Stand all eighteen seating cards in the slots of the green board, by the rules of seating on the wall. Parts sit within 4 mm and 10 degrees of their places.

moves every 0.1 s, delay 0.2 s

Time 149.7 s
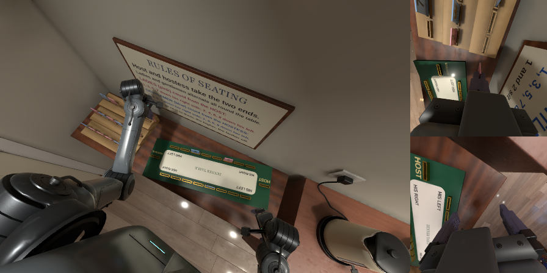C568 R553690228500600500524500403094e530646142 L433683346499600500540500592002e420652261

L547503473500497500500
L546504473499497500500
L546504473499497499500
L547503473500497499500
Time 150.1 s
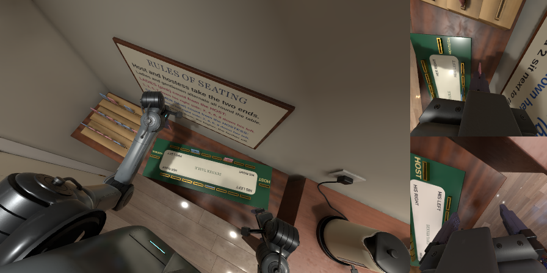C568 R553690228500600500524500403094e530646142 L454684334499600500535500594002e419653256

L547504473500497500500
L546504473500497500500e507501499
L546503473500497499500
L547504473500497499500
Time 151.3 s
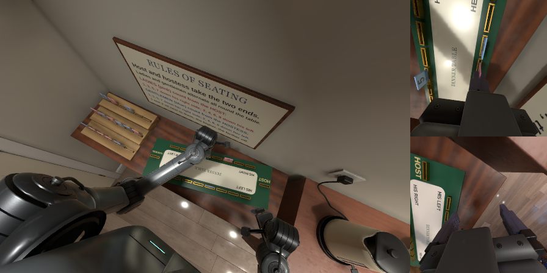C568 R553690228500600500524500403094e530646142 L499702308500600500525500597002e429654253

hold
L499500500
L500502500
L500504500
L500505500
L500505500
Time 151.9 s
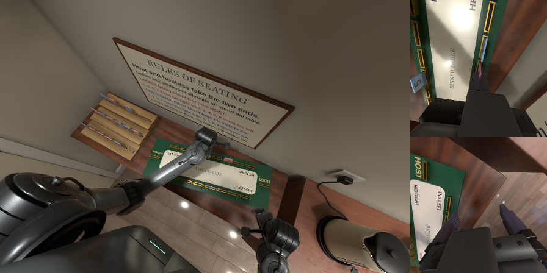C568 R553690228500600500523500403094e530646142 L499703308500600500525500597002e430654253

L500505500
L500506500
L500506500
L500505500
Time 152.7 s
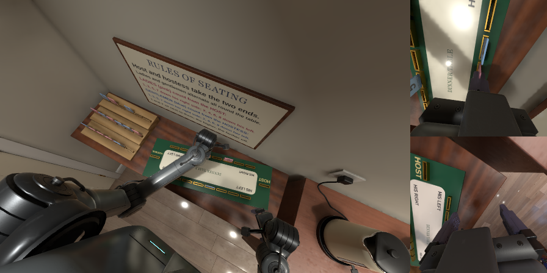C568 R553690228500600500524500403094e530646142 L499708308500600500525500597002e431654251

L500501500
hold
hold
hold
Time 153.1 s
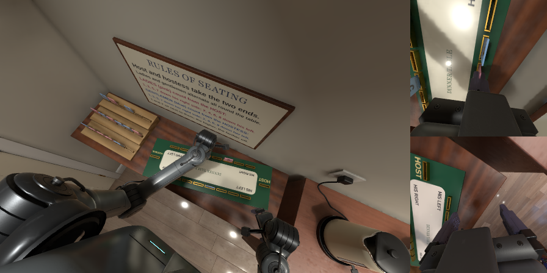C568 R553690228500600500524500403094e530646142 L499708308500600500525500597007e431654251

hold
hold
hold
hold
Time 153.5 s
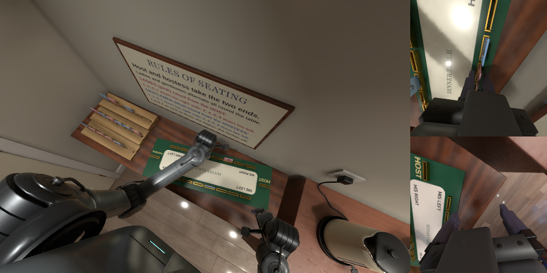C568 R553690228500600500523500403094e530646142 L499709308500600500525500597020e431654251

hold
hold
L500491500
L499480501
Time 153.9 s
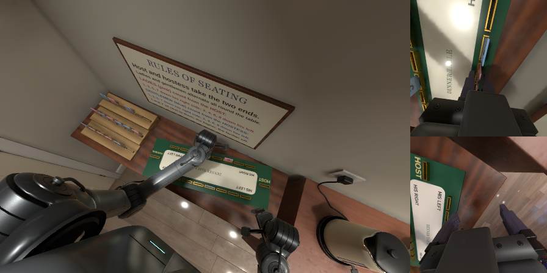C568 R553690228500600500523500403094e530646142 L499709308500600500525500597020e431654251

L495471503
L488467507500501500500
L474471515500502500500
L462478522500502500500
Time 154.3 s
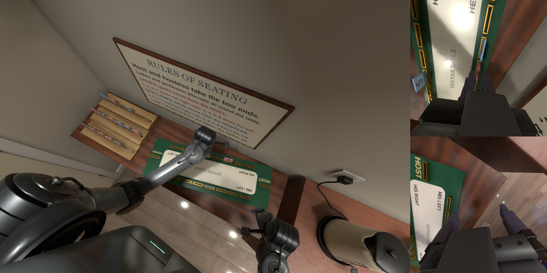C568 R553690228500600500523500403094e530646142 L497697309500600500526500597020e427654255

L455485526499502500500
L453491527499503501500
L453495527500503501500
L452497528501503500500
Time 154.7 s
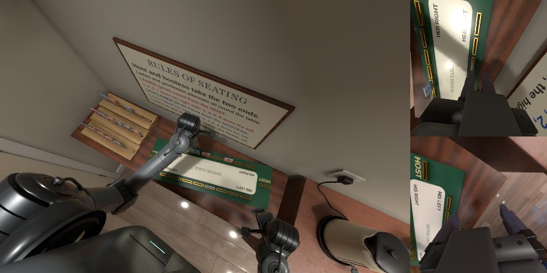C568 R553690228500600500523500403094e530646142 L478690320500600500529500596020e422654254

L452497528500503500500
L453498528500503501500
L453499528500503501500
L452499528
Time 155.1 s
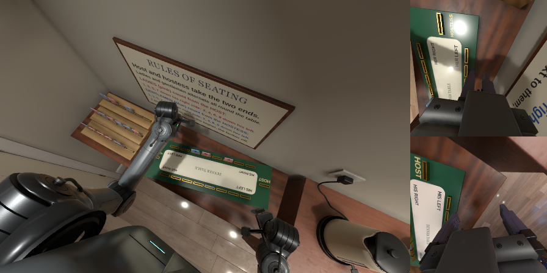C568 R553690228500600500523500403094e530646142 L457688332500600500534500594020e421654253

L453498528500502500500
L453499528501503500500
L453499528501503501500
L452498527500503501500
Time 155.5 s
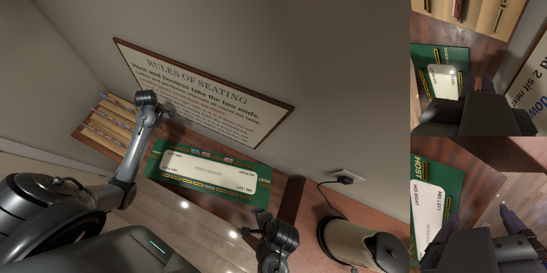C568 R553690228500600500523500403094e530646142 L436688344501600500537500593020e423653258

L452498528500503501500
L452498528501503500500
L453498528501503500500
L453498528500502501500
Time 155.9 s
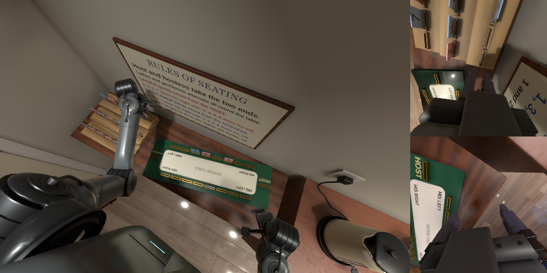C568 R553690228500600500524500403094e530646142 L415687357501600500542500591020e422651269

L455498527500502501500
L459498524500502501500
L469499517500502500500
L480500511
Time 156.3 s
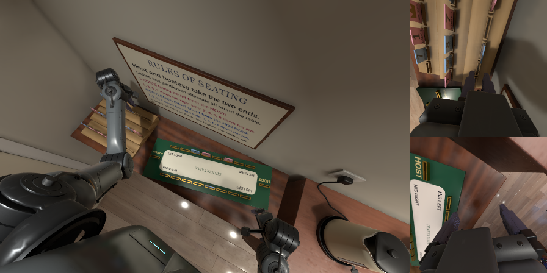C568 R553690228500600500524500403094e530646142 L395686368500600499545500589020e417645282

L491500505
L498500501501500501500
hold
hold
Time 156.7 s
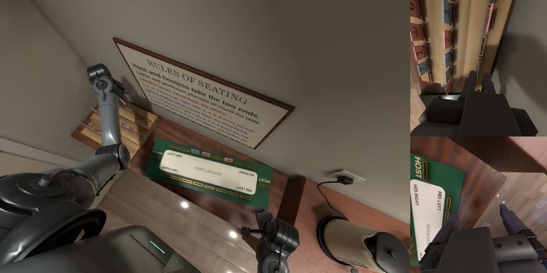C568 R553690228500600500523500403094e530646142 L390686371500600500546500589020e416643286

L500509500
L500519500
L501524499
L501522500
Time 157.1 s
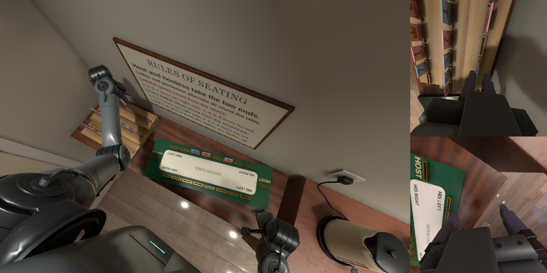C568 R553690228500600500524500403094e530646142 L390691371500600500546500589020e416643285

L500516501
L500510500
L500505500
hold
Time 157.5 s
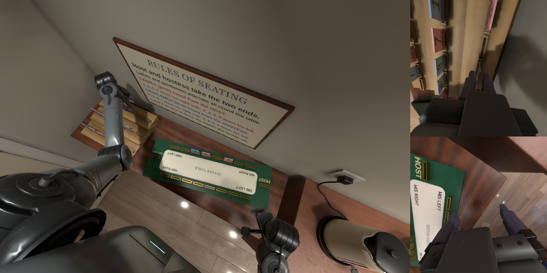C568 R553690228500600500524500403094e530646142 L390698371500600500546500589020e418644285

hold
L500499500500500500480
hold
hold
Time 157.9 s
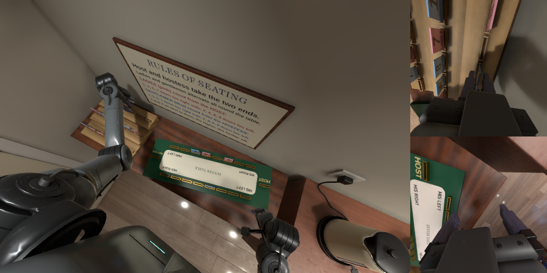C568 R553690228500600500524500403094e530646142 L390698371500600500546500589020e418644285

hold
hold
hold
hold
hold
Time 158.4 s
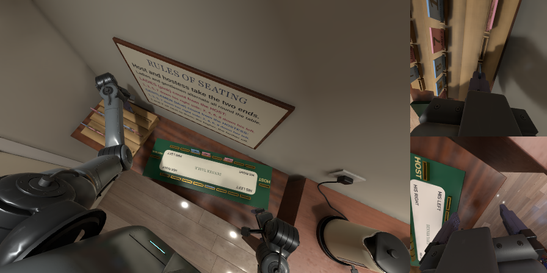C568 R553690228500600500523500403094e530646142 L390698371500600500546500589002e418644285

L500492500
L501482500
L504476497
L509474493500499500500
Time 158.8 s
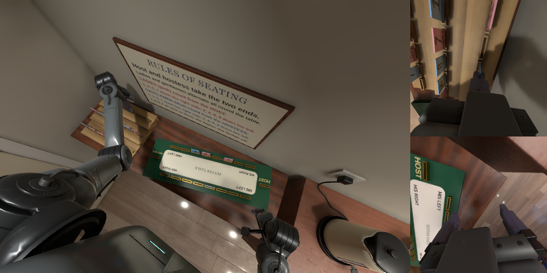C568 R553690228500600500523500403094e530646142 L390695371500600500546500589002e417644285

L521482483499498500500
L533491474499497500500
L540499468500496499500
L542503466500496499500
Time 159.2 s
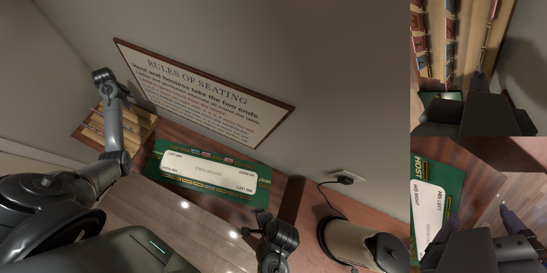C568 R553690228500600500523500403094e530646142 L399686364499600500543500590002e418647277

L542505467499496500500
L542507467499496500500e507509466
L542508467500496499500
L542509467500496499500
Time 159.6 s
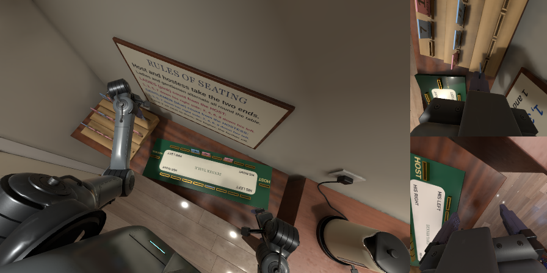C568 R553690228500600500524500403094e530646142 L417688350500600500538500593002e421652262

L541509467499496500500
L541510468499496500500
L541511468500496500500
L541513468500496499500
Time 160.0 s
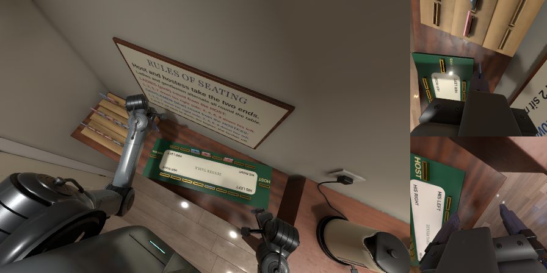C568 R553690228500600500524500403094e530646142 L436692335500600500532500595002e420654249

L538515470500497499500
L533516474500497500500
L522516483
L512514491500499499500
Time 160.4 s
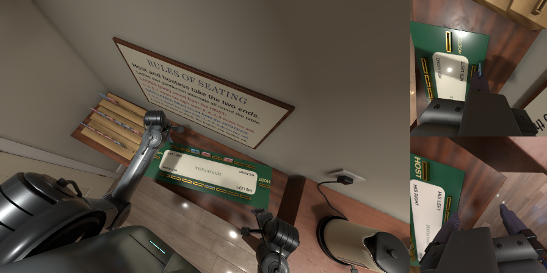C568 R553690228500600500523500403094e530646142 L453698322500600500527500596002e418653241

L505508497500499499500
hold
hold
hold
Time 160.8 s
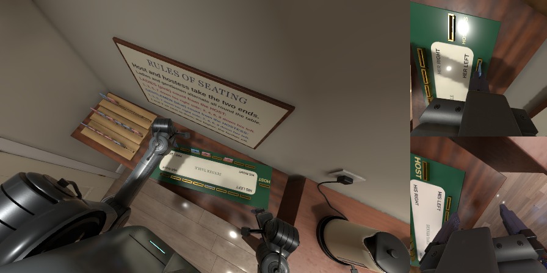C568 R553690228500600500524500403094e530646142 L456702319500600500525500597002e419653239

L500500500
L500502500
L500505499
L500506500
L500505500
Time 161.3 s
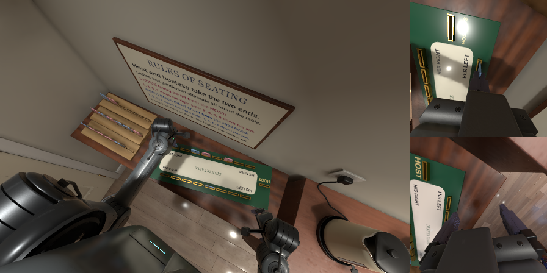C568 R553690228500600500523500403094e530646142 L456703319500600500525500597002e419653238

L500504500
L500505500
L500506500
L500505500
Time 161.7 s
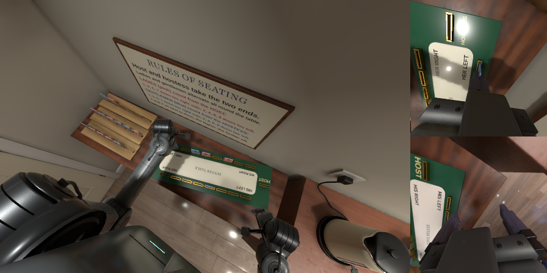C568 R553690228500600500523500403094e530646142 L456705319500600500525500597002e420654238

L500505500
L500505500
L500503500
L500501500500500500518
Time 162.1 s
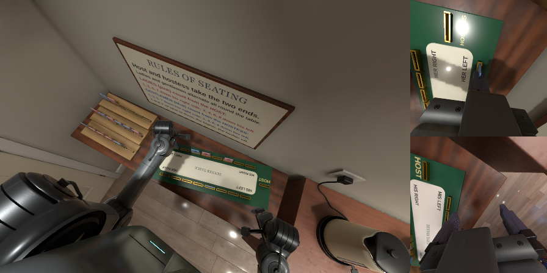C568 R553690228500600500523500403094e530646142 L456708319500600500525500597002e421654237

L500501500
hold
hold
hold
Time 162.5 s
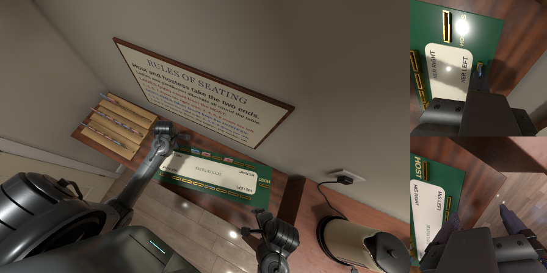C568 R553690228500600500524500403094e530646142 L456708319500600500525500597007e421654237

hold
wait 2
L500491500
L499481500
L494472501
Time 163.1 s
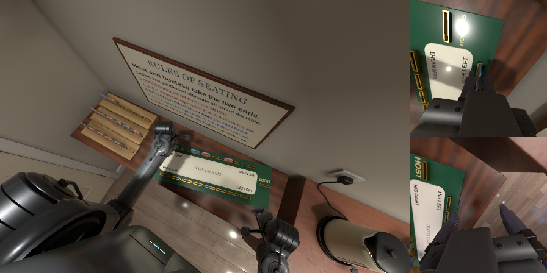C568 R553690228500600500523500403094e530646142 L456708319500600500525500597020e421654237

L486468503500501500500
L470472505500502500500
L456480507500503500500
L448488508499503500500
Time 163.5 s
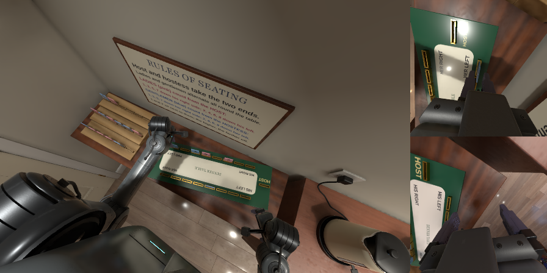C568 R553690228500600500523500403094e530646142 L451696320500600501526499596020e416653239

L446494509499504500500
L446498509500504501500
L446501509500503501500
L445502509500503501500
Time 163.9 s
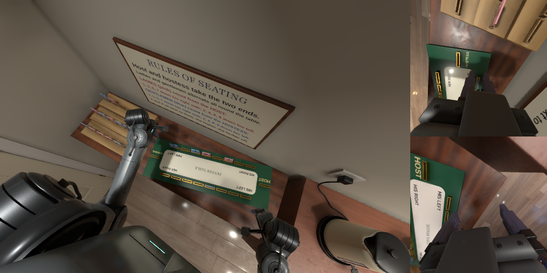C568 R553690228500600500523500403094e530646142 L429691324501600500531500595020e418653237

L445502509500504500500
L445502509500504500500
L446503509500503501500
L446503510500503501500
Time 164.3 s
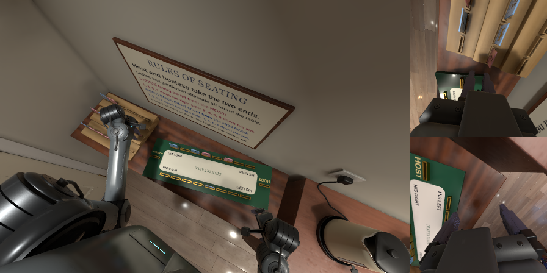C568 R553690228500600500523500403094e530646142 L404692327501600500536500593020e421654243

L445503510500503501500
L445503510500503501500
L446503509501504501500
L448504509501504501500
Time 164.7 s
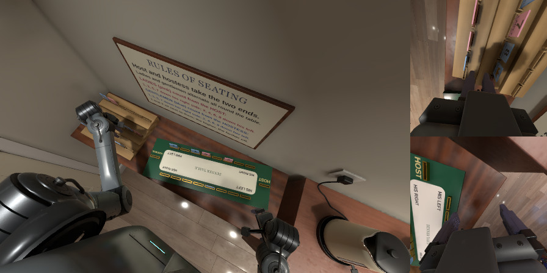C568 R553690228500600500523500403094e530646142 L380693331501600499541500591020e417653254

L454506508500503501500
L466506506
L479506504500501500500
L491504501
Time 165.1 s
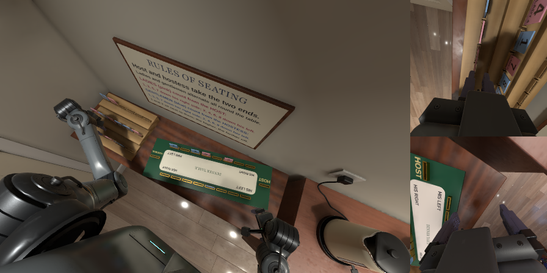C568 R553690228500600500523500403094e530646142 L359695335500600500545500589020e412650264

L497501500
L499500500
hold
L500502500
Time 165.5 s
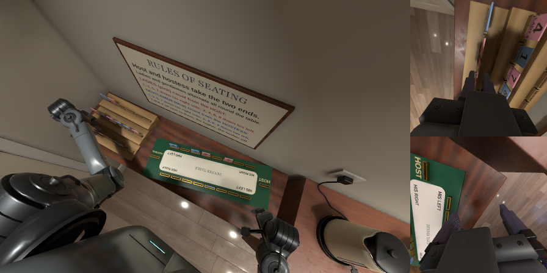C568 R553690228500600500524500403094e530646142 L355696335501600500546500589020e411650266

L500510500
L500519500
L501523500
L501522500
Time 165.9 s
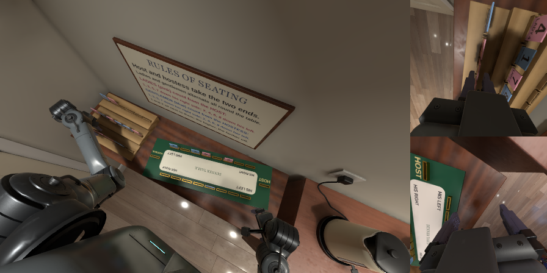C568 R553690228500600500524500403094e530646142 L355701335501600500546500589020e411650266

L500516500
L500510500
L500505500
hold
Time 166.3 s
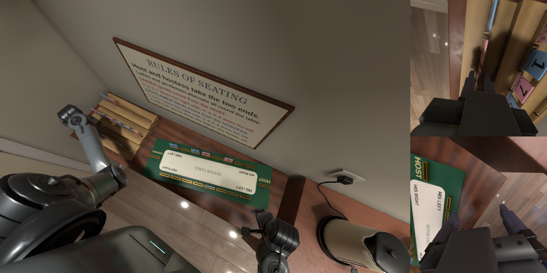C568 R553690228500600500524500403094e530646142 L355708335501600500546500589020e413650267

hold
L500500500500500501480
hold
L500500500500500500500
hold
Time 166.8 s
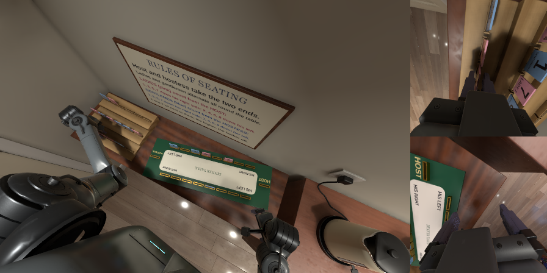C568 R553690228500600500524500403094e530646142 L355709336500600500546500589020e413650267

hold
hold
hold
hold
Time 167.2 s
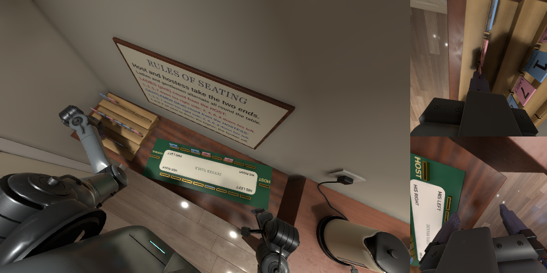C568 R553690228500600500523500403094e530646142 L355709336500600500546500589002e413650267

L500490500
L500479500
L501466500
L505457498
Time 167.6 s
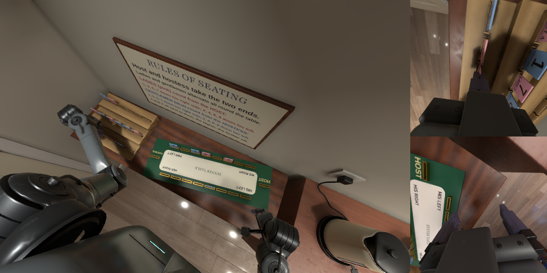C568 R553690228500600500523500403094e530646142 L355704335500600500546500589002e412650266

L515455494500499500500
L526462489500498499500
L539478484499497499500
L547493482499496499500
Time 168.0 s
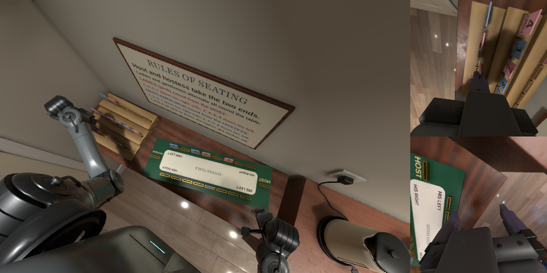C568 R553690228500600500523500403094e530646142 L361686333500600501545500590002e411651260

L551505480500495500500
L551512479500495500500
L551514479500496499500
L551514480500496499500
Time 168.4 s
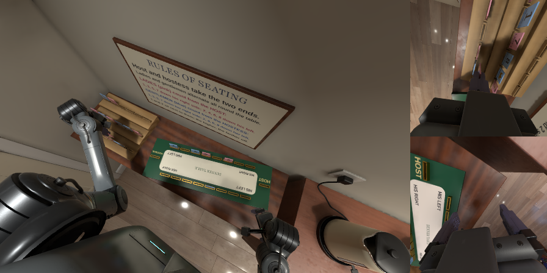C568 R553690228500600500524500403094e530646142 L383686325499600500538500592002e417653245

L551514481500496499500
L550514480500496499500
L549515480500495500500
L549516481500496500500
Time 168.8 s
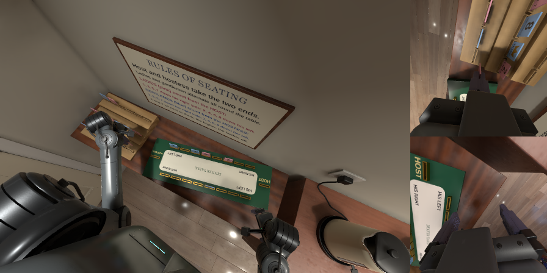C568 R553690228500600500524500403094e530646142 L405692316500600500533500594002e422653229

L547516482500496499500
L542516484500496499500
L530515489
L517512493500499500500
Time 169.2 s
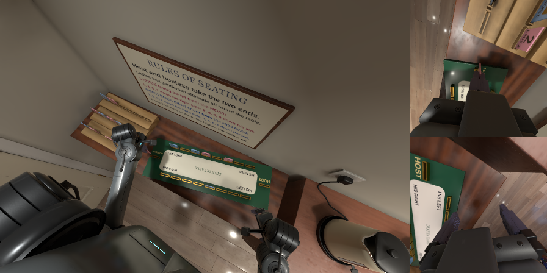C568 R553690228500600500523500403094e530646142 L426699308500600500526500596002e420650219

L507507497
hold
hold
hold
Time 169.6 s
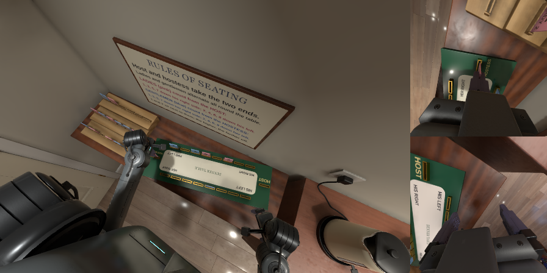C568 R553690228500600500523500403094e530646142 L430703306500600500525500597002e420649217

L500501500
L500503500
L500504500
L500505500
L500505500
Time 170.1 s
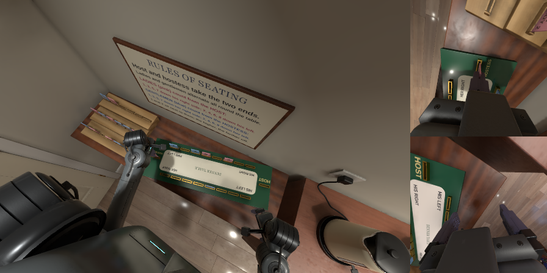C568 R553690228500600500523500403094e530646142 L430704306500600500526500597002e420649217

L500505500
L499505500
L500505500
L500505500
